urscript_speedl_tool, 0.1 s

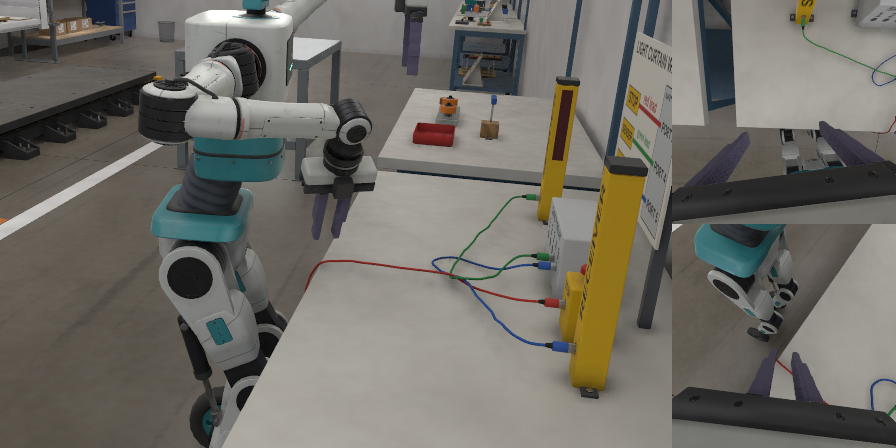R 5 501 1347, -12 91 40, 96 0 29, 28. L 187 246 1807, 0 100 0, 0 0 -100, 128. Base. Camera 573, 2 34 94, 100 -5 0

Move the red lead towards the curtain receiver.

speedl(in_tool([-0.034, 0.007, 0.006, 0.43, -0.35, -1.16]), a=5) # right
rq_move(200) # right
speedl(in_tool([0.000, 0.000, 0.000, 0.00, 0.00, 0.00]), a=5) # left
rq_move(0) # left
set_base([0.000, 0.000, 0.00])
